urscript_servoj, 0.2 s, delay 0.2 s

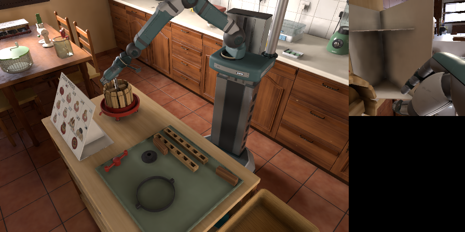R joints 37 44 91 -7 -56, 613 -443 1060, 4 -66 -75, 100 8 -1, 7, tips 16 31 125, 15 62 126, 7 44 73. Torso joints 748. Base. Camera 1251 532 1715, -61 -49 -63, -61 79 -2
servoj([0.6473, 0.7685, 1.5806, -0.1291, -0.9802])
rq_move(236)
set_thumb([0.016, 0.031, 0.125])
set_index([0.015, 0.062, 0.126])
set_middle([0.007, 0.044, 0.073])
set_torso([0.748])
set_base([0.000, 0.000, 0.0000])

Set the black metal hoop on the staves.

servoj([0.6474, 0.7508, 1.5815, -0.1107, -0.9799])
rq_move(235)
set_thumb([0.015, 0.031, 0.125])
set_index([0.015, 0.063, 0.126])
set_middle([0.007, 0.044, 0.074])
set_base([0.000, 0.000, 0.0001])
